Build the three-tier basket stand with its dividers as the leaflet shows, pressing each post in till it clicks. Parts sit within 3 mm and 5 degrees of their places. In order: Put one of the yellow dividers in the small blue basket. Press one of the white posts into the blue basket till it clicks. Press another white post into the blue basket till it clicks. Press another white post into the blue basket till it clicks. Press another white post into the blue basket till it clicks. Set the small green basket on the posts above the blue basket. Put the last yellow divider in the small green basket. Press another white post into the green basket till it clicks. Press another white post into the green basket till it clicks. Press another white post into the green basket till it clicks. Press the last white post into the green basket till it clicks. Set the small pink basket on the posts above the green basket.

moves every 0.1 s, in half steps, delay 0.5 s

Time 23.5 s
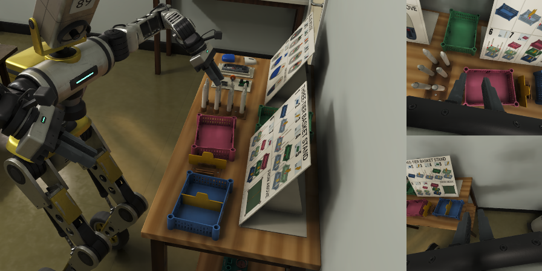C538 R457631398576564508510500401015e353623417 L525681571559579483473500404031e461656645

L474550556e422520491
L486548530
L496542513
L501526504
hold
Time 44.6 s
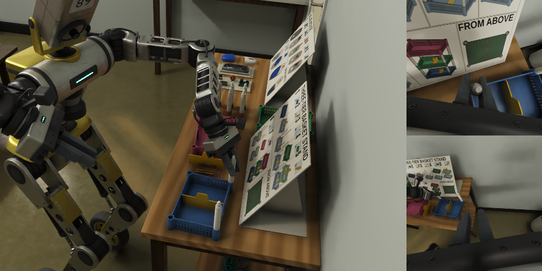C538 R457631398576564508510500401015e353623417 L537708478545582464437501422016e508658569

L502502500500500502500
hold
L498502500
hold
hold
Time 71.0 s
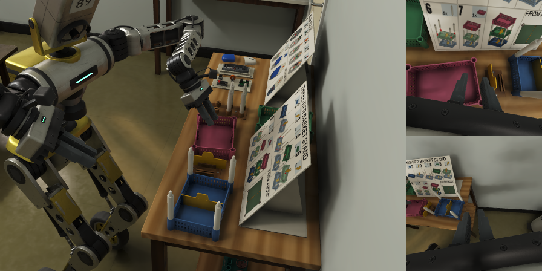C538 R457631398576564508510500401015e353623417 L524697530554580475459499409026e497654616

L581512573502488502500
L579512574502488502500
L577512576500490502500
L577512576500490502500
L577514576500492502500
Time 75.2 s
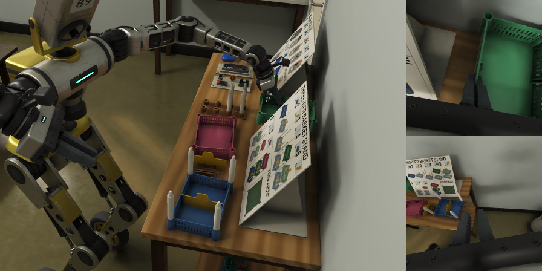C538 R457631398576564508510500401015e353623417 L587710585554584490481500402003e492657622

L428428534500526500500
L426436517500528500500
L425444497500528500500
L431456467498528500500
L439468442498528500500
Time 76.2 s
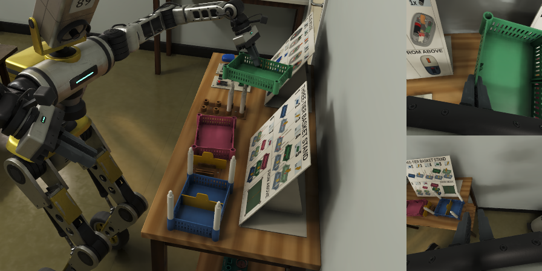C538 R457631398576564508510500401015e353623417 L559676589547583471447500415003e474654639

L482502402498534500500e538484466
L484502401498534500500
L484504401500534500500
L486504401500536500500
L486506403498536500500
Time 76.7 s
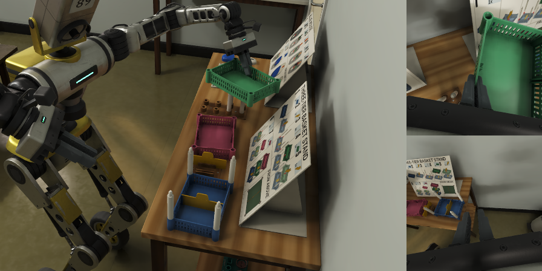C538 R457631398576564508510500401015e353623417 L550674562535584458423500437003e482652633

L486508401498534500500
L488508399500534500500
L485508397500534500500e540492426
L485510397498534500500e535492422
L485510395498534500500
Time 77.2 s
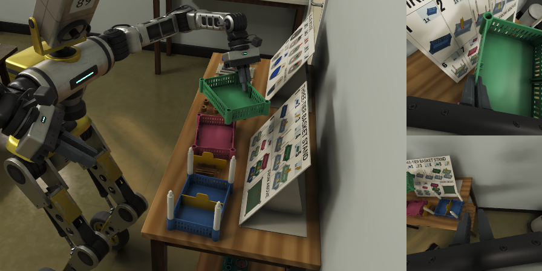C538 R457631398576564508510500401015e353623417 L546675536519584449406500465003e494649620

L483512393500532500500
L481512392500530500500
L481512394498528500500
L479512394498526500500
L475512396500522500500
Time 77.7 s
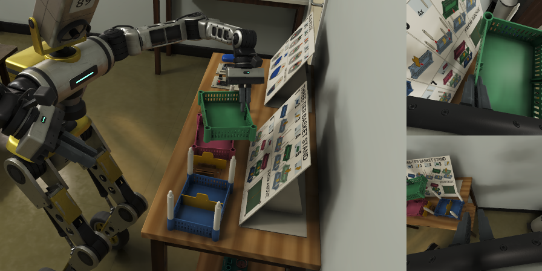C538 R457631398576564508510500401015e353623417 L542678508502584445400500496003e505648598

L472512399500516500500
L469512407
L470510428498502498500
L475510449
L484518476
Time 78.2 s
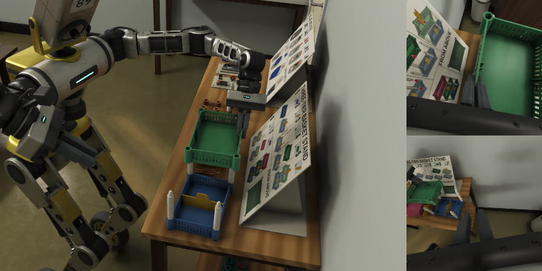C538 R457631398576564508510500401015e353623417 L536682479488584447402500522003e508649570

L495526493
L500520502500500502500
hold
hold
hold
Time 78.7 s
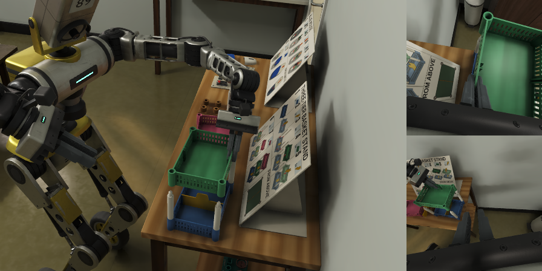C538 R457631398576564508510500401015e353623417 L529685462487584447403501525003e505650556

L498500500
L496502501500500502500
L496506501
L498510500
L498512500
L500512500
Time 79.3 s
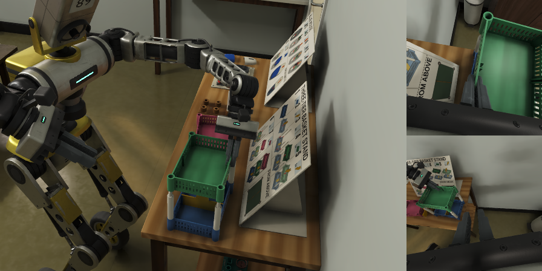C538 R457631398576564508510500401015e353623417 L529688462486584447403500526003e506652556

L500510500
L500510500
L500510500
L500512500
L500510500
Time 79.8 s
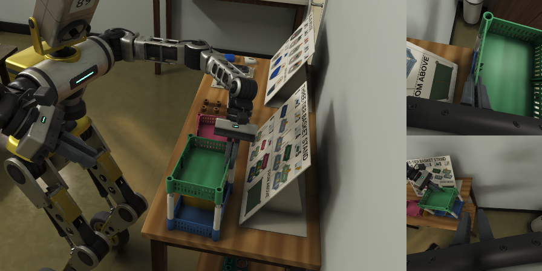C538 R457631398576564508510500401015e353623417 L529691462486584447403500525003e506653556

L498510500
hold
hold
L500500500
hold
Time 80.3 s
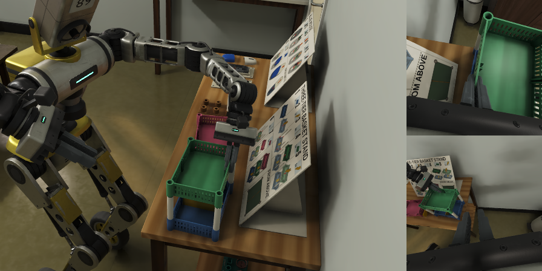C538 R457631398576564508510500401015e353623417 L529694462486584447403500525003e506655556

hold
hold
L500500500500500500500
L500500500500500500517
L500502500
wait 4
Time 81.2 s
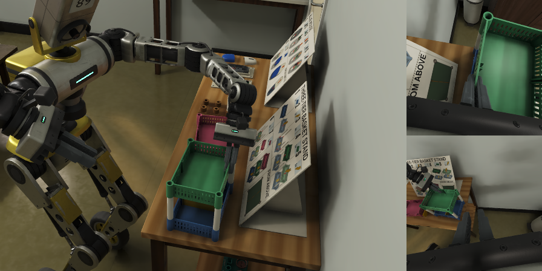C538 R457631398576564508510500401015e353623417 L529694462486584447403500525017e506655557

L501492506
L504478514
L507464523
L508458527
L506458529500494500500
L504462530500482500500
L503466532498472498500
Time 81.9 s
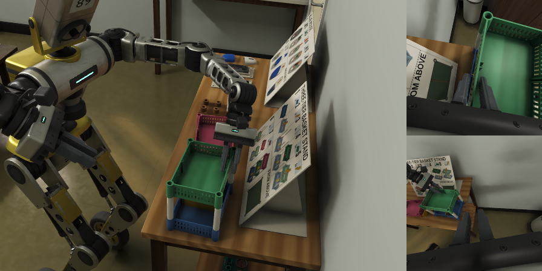C538 R457631398576564508510500401015e353623417 L529692464486584447403500525020e506654558

L501472534498466498500
L497478535498466498500
L491484536498466500500
L487492534498466500500
L486498532498466498500
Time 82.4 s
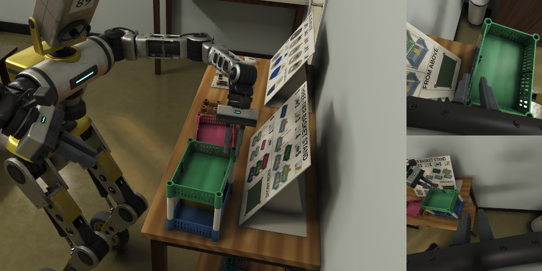C538 R457631398576564508510500401015e353623417 L531682471493583445401501514020e508649568

L488502530498464498500
L488506530498464500500
L488510530498466500503
L488514528498466498500
L488514526498464498500
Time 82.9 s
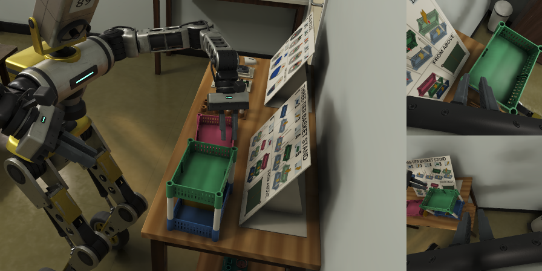C538 R457631398576564508510500401015e353623417 L528678481512582444402502482020e507645581

L488516526498464498500e495488511
L490518526498464498500
L490520526498466498500
L489522524498466500500
L489524524498464500500
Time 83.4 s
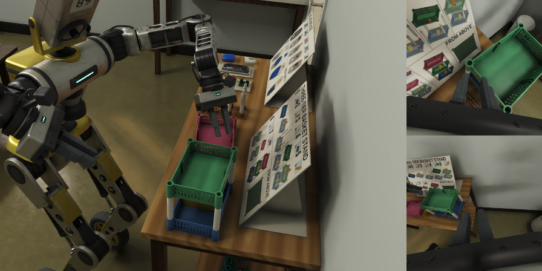C538 R457631398576564508510500401015e353623417 L525681488531580449413502451023e506643588

L489524524498464498500
L489526524498464498500
L490528526498466498500
L490530526500466498500
L490532526500464500500e505504477
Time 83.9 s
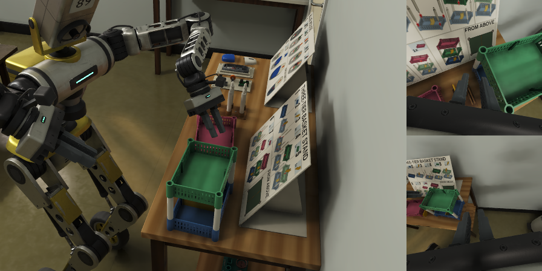C538 R457631398576564508510500401015e353623417 L522686495547579460433502426023e506642589

L490536526498464498500e505508477
L490540526498468498500e505516481
L490546528498472498500e503520481
L491544523500480500500
L494542515
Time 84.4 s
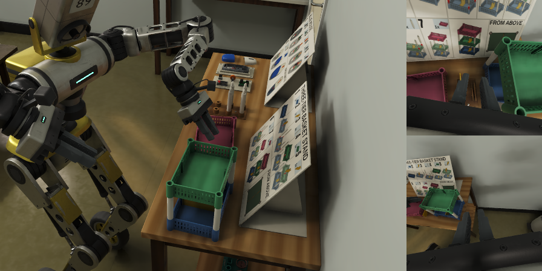C538 R457631398576564508510500401015e353623417 L519694502558578476460501408023e507644584

L499528508500498500500
L501514504
hold
hold
L506510499
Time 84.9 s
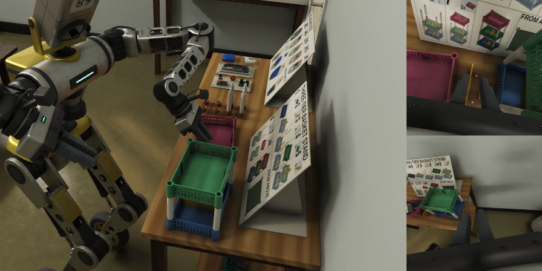C538 R457631398576564508510500401015e353623417 L517705508563577488481500402023e508649581

L512522498
L516536496
L514542496
L512544498
L508542499
L504536499
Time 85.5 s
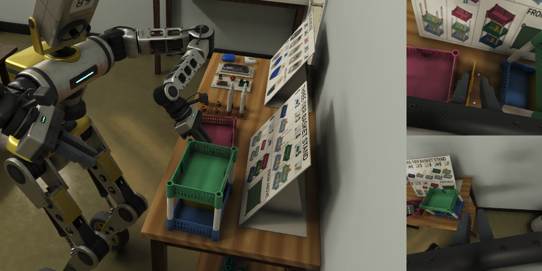C538 R457631398576564508510500401015e353623417 L518709508563577488481500402023e508651581

L500528498
hold
L500504500
hold
L498500500500500500477
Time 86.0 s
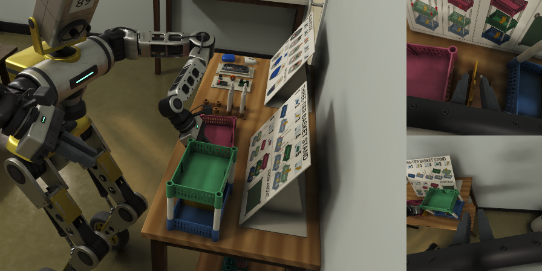C538 R457631398576564508510500401015e353623417 L521719508563577488481500402023e508657580

hold
L500500500
hold
hold
hold
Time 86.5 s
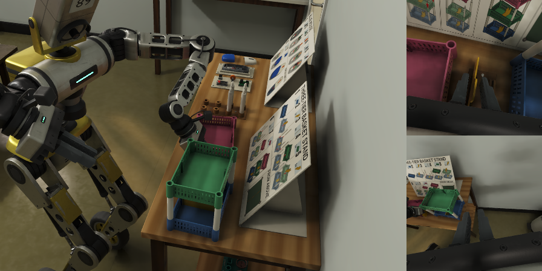C538 R457631398576564508510500401015e353623417 L521722508563577488481500402022e508658580

L500484500e502482500
L500464500e501476504
L502442498e499468506
L504426497e497460508
L505412491e497452505
L506402485500502500500
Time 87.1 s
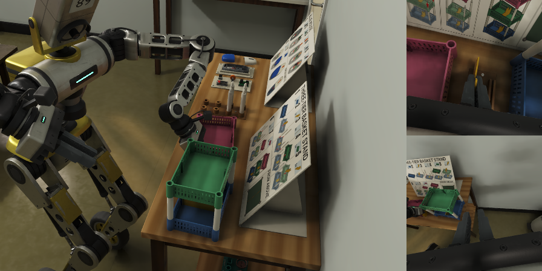C538 R457631398576564508510500401015e353623417 L521721508563577488481500402002e508657580

L505400475
L499404468500504500500
L495408452
L489418439500504500500
L485432425
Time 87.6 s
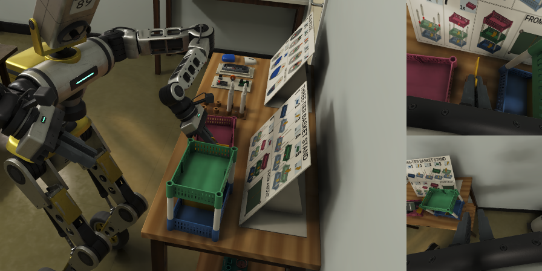C538 R457631398576564508510500401015e353623417 L522700506563577487480500402002e508646581

L486446415500504498500e483466420
L485462405
L486476401
L488492403498502500500
L493504408498504500500
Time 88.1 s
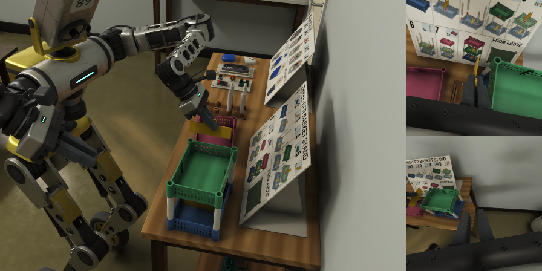C538 R457631398576564508510500401015e353623417 L520678492562577485477500403002e505636569

L496512426
L499516448
L500522474
L501526492
L502520500
